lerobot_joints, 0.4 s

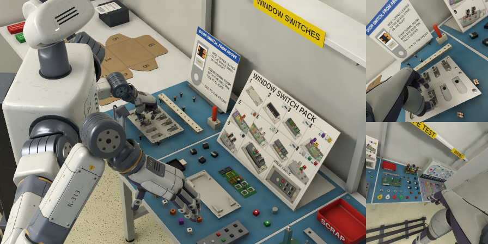R joints 16 88 39 124 98 -105 34, 350 -394 545, 0 0 -100, 100 0 0, 96, tips 15 -12 123, 21 106 124, 4 106 125, -13 107 122, -28 104 102. L joints -45 9 42 120 26 -51 14, 209 514 40, 1 0 -100, -76 -65 -1, 18, tips 15 -24 124, 16 -70 125, 7 -44 74, -10 -39 65, -21 -39 59. Torso joints 829. Base. Camera 423 -1174 1392, -4 78 -63, 100 5 0
{"right_j1.pos": 15.7, "right_j2.pos": 87.6, "right_j3.pos": 38.5, "right_j4.pos": 124.1, "right_j5.pos": 98.0, "right_j6.pos": -105.5, "right_j7.pos": 34.0, "right_grip.pos": 100, "right_thumb_x.pos": 14.9, "right_thumb_y.pos": -12.0, "right_thumb_z.pos": 123.1, "right_index_x.pos": 21.1, "right_index_y.pos": 105.6, "right_index_z.pos": 124.2, "right_middle_x.pos": 3.9, "right_middle_y.pos": 106.3, "right_middle_z.pos": 125.3, "right_ring_x.pos": -12.5, "right_ring_y.pos": 106.7, "right_ring_z.pos": 121.6, "right_little_x.pos": -28.1, "right_little_y.pos": 104.4, "right_little_z.pos": 102.2, "left_j1.pos": -45.2, "left_j2.pos": 9.1, "left_j3.pos": 41.9, "left_j4.pos": 120.5, "left_j5.pos": 25.6, "left_j6.pos": -50.9, "left_j7.pos": 14.2, "left_grip.pos": 19, "left_thumb_x.pos": 15.2, "left_thumb_y.pos": -23.7, "left_thumb_z.pos": 124.4, "left_index_x.pos": 15.5, "left_index_y.pos": -70.0, "left_index_z.pos": 125.3, "left_middle_x.pos": 6.7, "left_middle_y.pos": -43.6, "left_middle_z.pos": 73.7, "left_ring_x.pos": -10.0, "left_ring_y.pos": -39.4, "left_ring_z.pos": 65.1, "left_little_x.pos": -21.3, "left_little_y.pos": -38.8, "left_little_z.pos": 59.3, "t1.pos": 829.2, "forward.pos": 0.0, "left.pos": 0.0, "turn_left.pos": 0.0}

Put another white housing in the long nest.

{"right_j1.pos": 15.8, "right_j2.pos": 87.5, "right_j3.pos": 38.6, "right_j4.pos": 124.2, "right_j5.pos": 98.0, "right_j6.pos": -105.6, "right_j7.pos": 34.0, "right_grip.pos": 100, "right_thumb_x.pos": 14.9, "right_thumb_y.pos": -12.0, "right_thumb_z.pos": 123.1, "right_index_x.pos": 21.1, "right_index_y.pos": 105.6, "right_index_z.pos": 124.3, "right_middle_x.pos": 3.9, "right_middle_y.pos": 106.3, "right_middle_z.pos": 125.3, "right_ring_x.pos": -12.6, "right_ring_y.pos": 106.7, "right_ring_z.pos": 121.6, "right_little_x.pos": -28.1, "right_little_y.pos": 104.3, "right_little_z.pos": 102.2, "left_j1.pos": -54.0, "left_j2.pos": 13.4, "left_j3.pos": 40.1, "left_j4.pos": 123.3, "left_j5.pos": 36.6, "left_j6.pos": -44.2, "left_j7.pos": 4.8, "left_grip.pos": 19, "left_thumb_x.pos": 15.2, "left_thumb_y.pos": -23.8, "left_thumb_z.pos": 124.4, "left_index_x.pos": 15.4, "left_index_y.pos": -70.2, "left_index_z.pos": 125.3, "left_middle_x.pos": 6.6, "left_middle_y.pos": -43.7, "left_middle_z.pos": 73.9, "left_ring_x.pos": -10.1, "left_ring_y.pos": -40.6, "left_ring_z.pos": 66.3, "left_little_x.pos": -20.6, "left_little_y.pos": -38.8, "left_little_z.pos": 59.2, "t1.pos": 829.2, "forward.pos": -0.1, "left.pos": 0.1, "turn_left.pos": 0.0}
